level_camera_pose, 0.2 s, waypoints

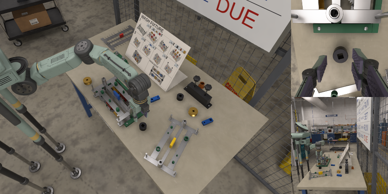R -28 853 498, -2 100 0, 77 1 64, 44. Base. Camera 958, 0 81 58, 100 0 0
R493713375498600500577501564044 B500500500

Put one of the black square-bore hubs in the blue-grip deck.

R496722372500600500577500564044
